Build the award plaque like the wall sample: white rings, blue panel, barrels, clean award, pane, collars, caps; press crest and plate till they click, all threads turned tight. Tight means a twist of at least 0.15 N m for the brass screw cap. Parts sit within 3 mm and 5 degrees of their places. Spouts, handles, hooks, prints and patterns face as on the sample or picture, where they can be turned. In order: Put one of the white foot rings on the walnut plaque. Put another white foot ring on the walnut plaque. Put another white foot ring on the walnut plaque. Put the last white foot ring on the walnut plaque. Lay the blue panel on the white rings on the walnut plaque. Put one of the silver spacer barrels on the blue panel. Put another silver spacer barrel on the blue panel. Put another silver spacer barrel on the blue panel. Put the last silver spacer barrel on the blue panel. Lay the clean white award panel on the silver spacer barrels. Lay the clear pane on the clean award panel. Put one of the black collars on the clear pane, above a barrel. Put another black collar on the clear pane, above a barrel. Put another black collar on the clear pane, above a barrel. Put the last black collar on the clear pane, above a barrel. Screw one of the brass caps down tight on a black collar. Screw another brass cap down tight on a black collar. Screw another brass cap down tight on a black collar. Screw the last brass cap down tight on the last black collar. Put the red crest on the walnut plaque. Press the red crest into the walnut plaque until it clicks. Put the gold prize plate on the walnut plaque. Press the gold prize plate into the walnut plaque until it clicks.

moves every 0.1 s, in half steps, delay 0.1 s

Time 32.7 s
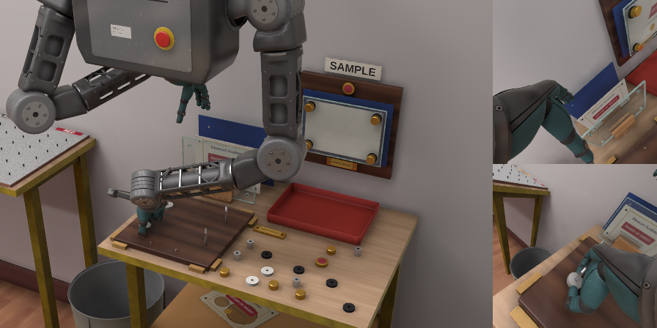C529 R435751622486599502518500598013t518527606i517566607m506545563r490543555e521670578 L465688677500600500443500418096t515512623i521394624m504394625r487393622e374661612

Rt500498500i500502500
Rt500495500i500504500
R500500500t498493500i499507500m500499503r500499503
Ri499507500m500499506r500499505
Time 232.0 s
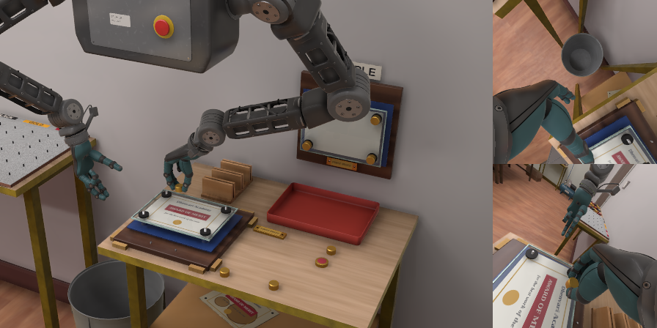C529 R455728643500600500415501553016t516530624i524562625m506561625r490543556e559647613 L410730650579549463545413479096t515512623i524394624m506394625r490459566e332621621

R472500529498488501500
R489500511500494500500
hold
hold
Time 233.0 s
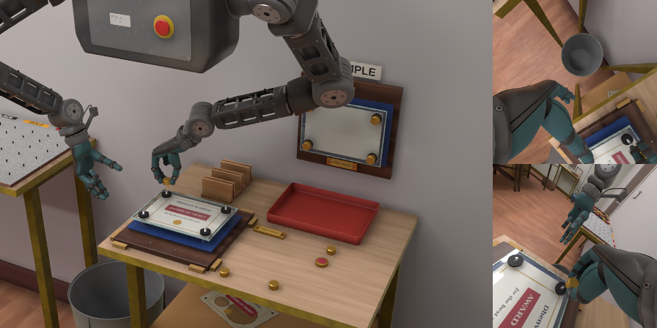C529 R447729650498600500410499543016t516530624i524562625m506561625r490544555e552646624 L410730651579549463545413479096t515512623i524394624m506394625r490459566e332621621

R498518494501500504500
R500514500i498492498
R500512500
R499510498
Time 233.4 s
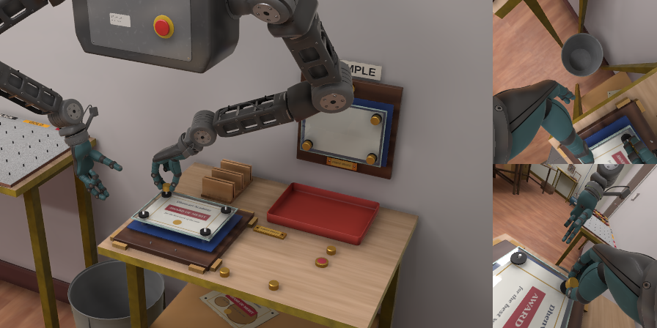C529 R447733649496600500410496543016t516530624i524562625m506561625r490544555e552647621 L410730650579549463545413479096t515512623i524394624m506394625r490459566e332621621

R497510500500500497500
R498510501498500494500
R498508501498504491500
R498506501498520494500e489518473
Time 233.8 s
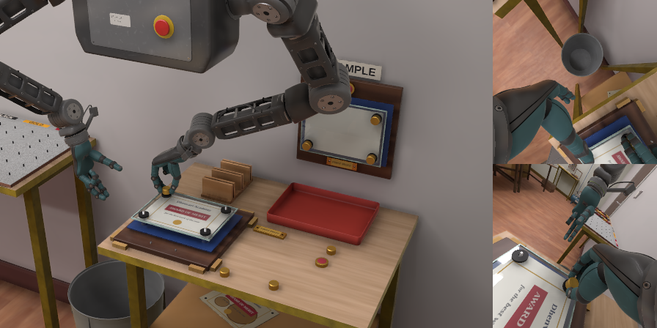C529 R447735649498600499410499543016t516530624i524562626m506561625r490544555e550648621 L410730650579549463545413479096t515512623i524394624m506394625r490459566e332621621

R499502498500542497500
R499502498500572500500e471554386
R500504500500594500500
R500504500500606500500e426552370
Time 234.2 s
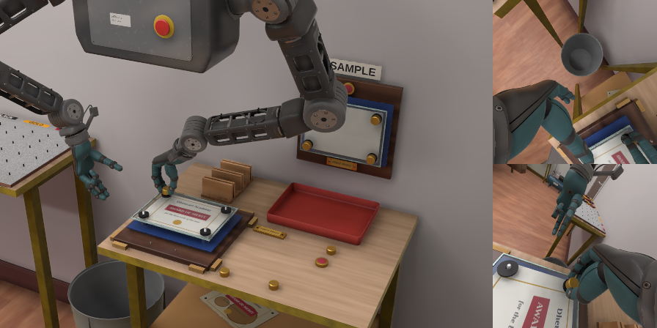C529 R447735649500600499430500571016t515530624i523561625m506560624r490544555e547655610 L410730650579549463545413479096t515512623i524394624m506394625r490459566e332621621

R500504500500608497500
R500504500500608497500e396530416
R499502498500608497500
R499502498502608499500e382512454
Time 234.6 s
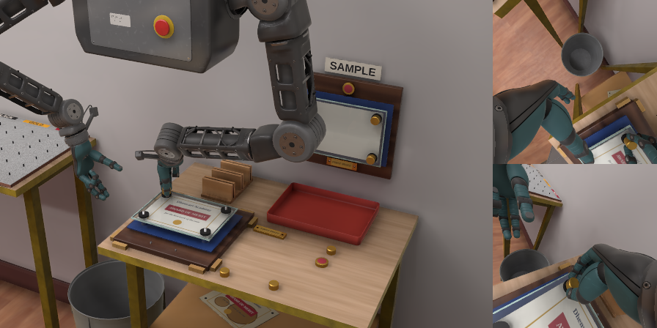C529 R447735649499600499495501600015t515530624i523561625m506560624r490544555e531663587 L410730650579549463545413479096t515512623i524394624m506394625r490459566e332621621

R499504498500608497500i499494498m500496499
R500504500500608497500
R499504498500604497500e393490521
R499502498500588497500e430492546
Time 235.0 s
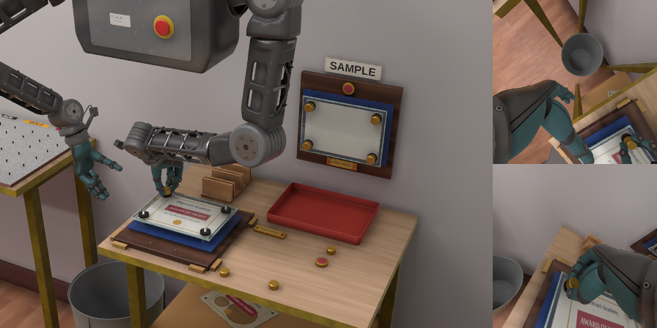C529 R447735649499600499564501577015t514530624i524561625m506561625r490544555e508664580 L410730650579549463545413479096t515512623i524394624m506394625r490459566e332621621

R498502501499566498500e459494552
R498502501500536500500
R500502500500514500500
hold
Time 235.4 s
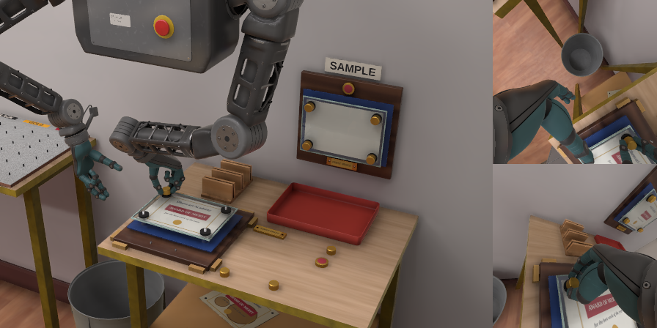C529 R447735649500600500588500548016t514531624i524561625m506561625r490544555e497663587 L410730650579549463545413479096t515512623i524394624m506394625r490459566e332621621

hold
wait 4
R505504504t503512496e510502510
R512504509500498500500t501505499i499497500m500498500e521504517
R507504530500486500500t500499500i500501500m500501500e527504535
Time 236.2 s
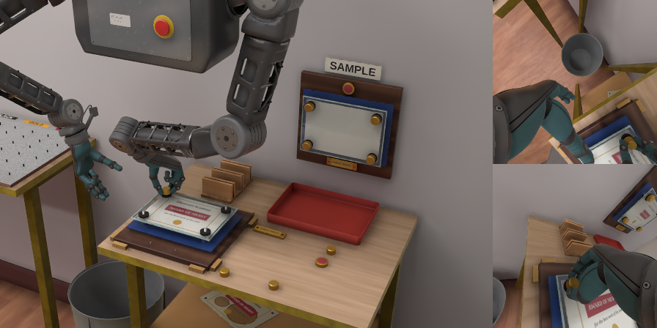C529 R447735649500600500588500547016t515530624i524561625m506561625r490544555e497663588 L410730650579549463545413479096t515512623i524394624m506394625r490459566e332621621

R506504551500474500500t500499500i500504500m500504500e529502541
R521502557501466502500t501498499i500507500m500506500
R542502538500464500500t501499499i500508500m500508500r500498504
R543502500500462500500t500498500m500506501r500497506e569508482
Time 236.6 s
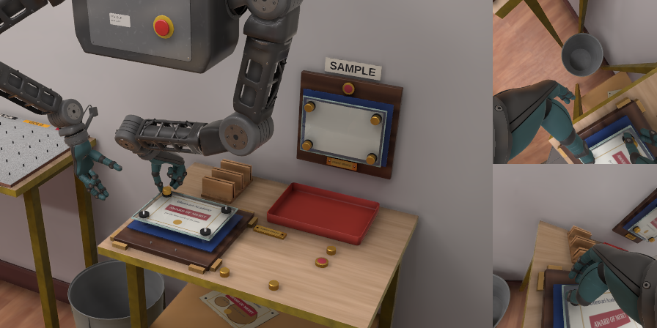C529 R448735657500600500581500559023t515526624i523564625m506563625r490544555e503664594 L410730651579549463545413479096t515512623i524394624m506394625r490459566e332621621

R526500475500462500500r500497507
R502500460500464500500r500499506
R485502461500464500500t497495501m500501500r500500504
R466502476501464502500t498492501
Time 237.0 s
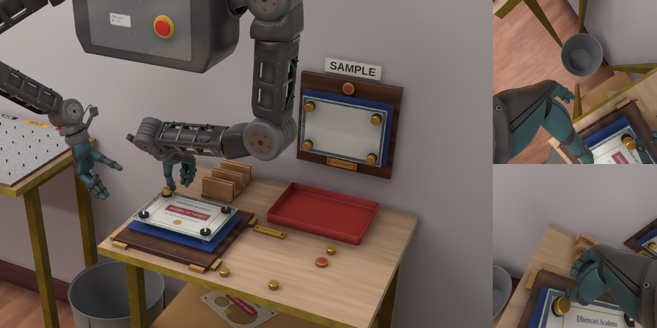C529 R455735655500600500563500577025t516529623i523570625m506569625r490540563e516665591 L410730651579549463544413479096t515512623i524394624m506394625r490459566e332621621

R454502490500462503500t501491501r500500501
R454500512500462503500t503493501r500500501
R463498531500464500500t506496501
R483496541501464502500t507501501e520496540
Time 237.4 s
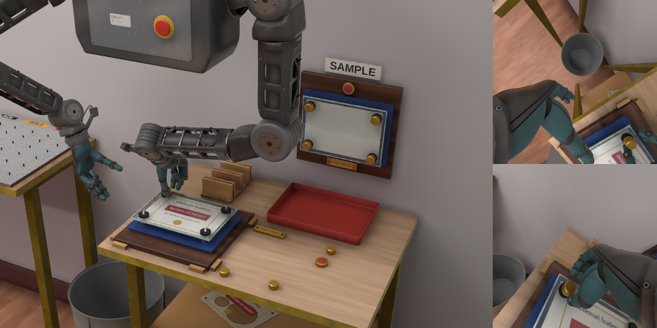C529 R448736651500600499542501591036t509519624i523570625m506570625r490540566e519665591 L410730650579549463545413479096t515512623i524394624m506394625r490459566e332621621

R502498539501464502500t507507500e538494536
R521500524500464500500t504510499e552492526
R529500508502464499500t499513499e558490513
R527500489502464499500t494513499
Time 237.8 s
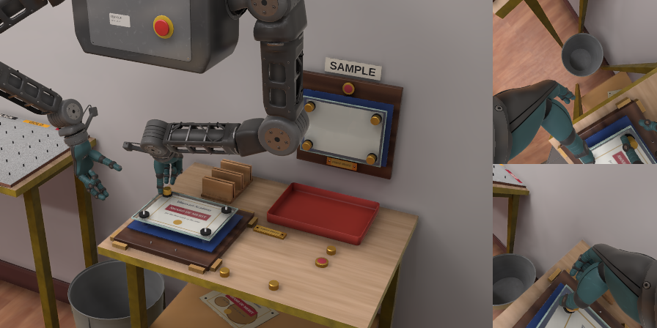C529 R446736657499600499518501598040t524515625i523570625m506570625r490540566e524664598 L410730650579549463545413479096t515512623i524394624m506394625r490459566e332621621

R522502476499464498500t489509499
R503504468499462498500t485501500
R483506465499462498500t484492501
R463508475497462500500t489486503
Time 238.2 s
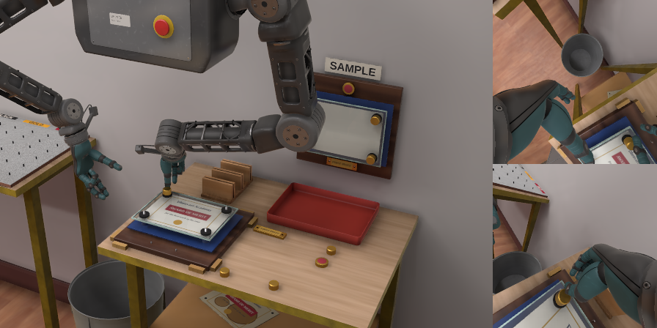C529 R449735656500600500495500600016t520539621i523570625m506570625r490540566e533662599 L410730651579549463544413479096t515512623i524394624m506394625r490459566e332621621

R456506491498462501500t494480504e500494536
R462506506498462501500t500476505
R475506514498462501500t504477505
R497506512498464501500t508479504
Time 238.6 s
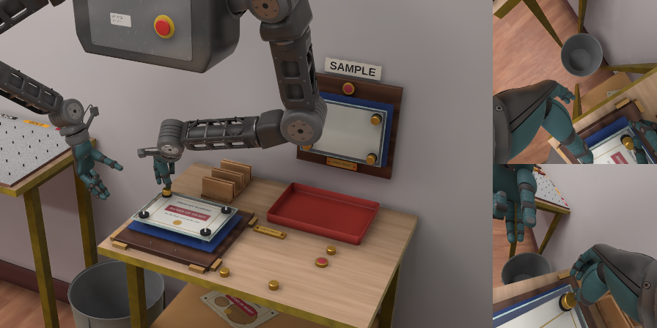C529 R443735656500600501469499595021t503534621i523570625m506570625r490540566e535660605 L410730651579549463544413479096t515512623i524394624m506394625r490459566e332621621

R515506506498464501500t511482503
R526508491498464501500t511486502
R526508475498464501500t509487501
R517506459498466501500t508490501e539478518
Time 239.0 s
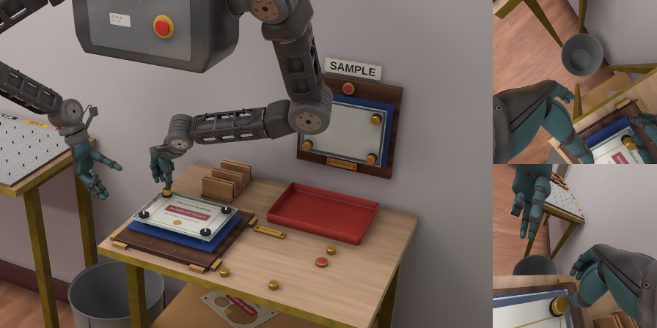C529 R444735658500600500447500585034t512521625i523570625m506570625r490540566e540657612 L410730651579549463545413479096t515512623i524394624m506394625r490459566e332621621

R504500456498470501500t504501500i500501500e528482517
R502498466500480500500t499519497i500496499m500495498r500500499e519488508
R502500473500488500500t499535492i499489497m500488496r500500497
Rt498507499i500499500m500499500r500500501
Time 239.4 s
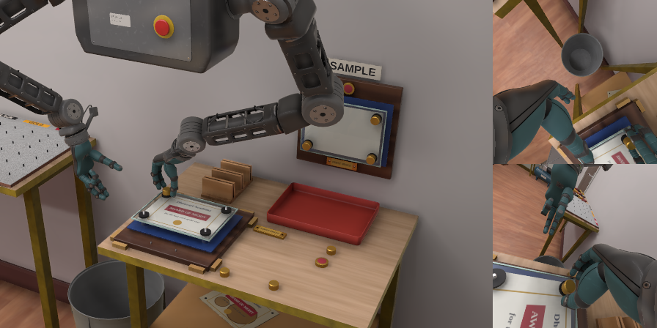C529 R447736651500600500431500572036t518518625i523569625m506569625r490540566e547653615 L410730651579549463545413479096t515512623i524394624m506394625r490459566e332621621

Rt499504499i500500501m500500501r500500501
R496498501t501505499i500497500m500499500r500500497
Rt500497501i500502501m500503501r500500501
Rt500496501r500500501
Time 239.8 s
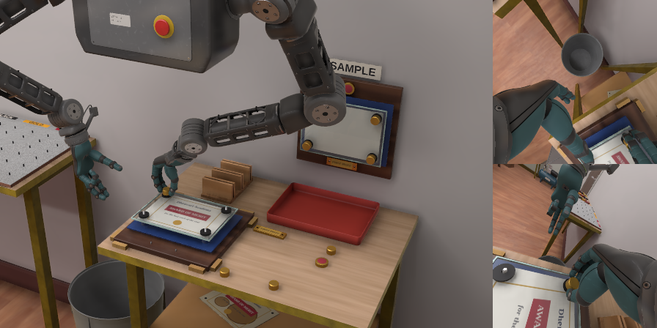C529 R447736649500600500429500571021t515529623i523565625m506564624r490540565e547653614 L410730650579549463545413479096t515512623i524394624m506394625r490459566e332621621

Rt500495502
Rt500498501
hold
Rt500500499i500501499m500501500
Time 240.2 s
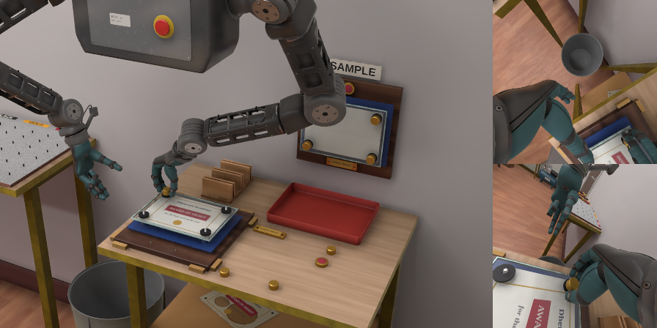C529 R447736648500600500429500571028t515525625i523568626m506568625r490540566e547653614 L410730650579549463545413479096t515512623i524394624m506394625r490459566e332621621

R498500504t500499499i500502499m500502500
R495500506i500502500
R480500503t500499500
R461500492
R450500500500498500500
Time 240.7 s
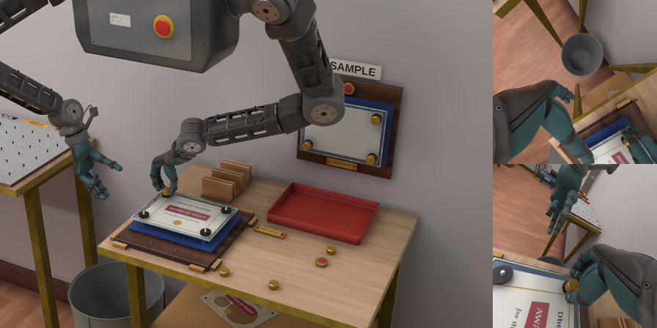C529 R446736649500600500429500571032t514523624i523570625m506570625r490540566e546653615 L410730650579549463545413479096t515512623i524394624m506394625r490459566e332621621

R452500526
R479500549t501502500
R510500556e498486537
R538500539500498500500
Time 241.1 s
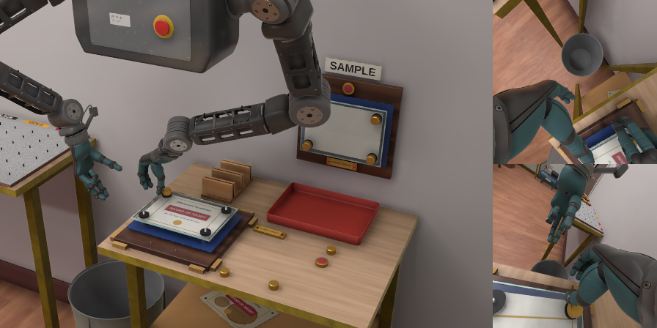C529 R437736653500600500429500570031t515524624i523570625m506570625r490540566e539655618 L410730651579549463545413479096t515512623i524394624m506394625r490459566e332621621

R555500519t499499500
R551500481
R536500458500498500500
R504500452
